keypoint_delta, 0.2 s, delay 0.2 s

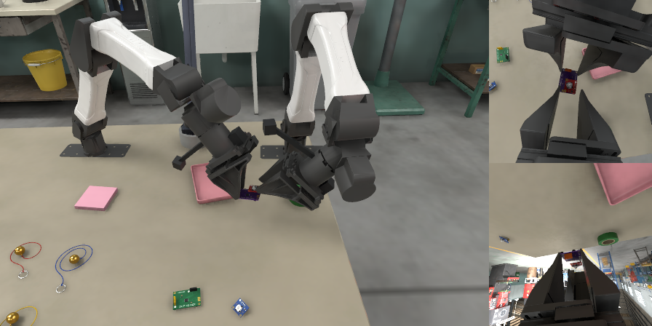R -27 472 540, 59 78 -21, 25 8 97, 34. L 28 449 534, -66 74 11, 23 6 97, 35. Camera 564, -1 60 80, 100 2 0

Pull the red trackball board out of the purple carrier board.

R500500500502501510497499490 L491511501497497502498498502
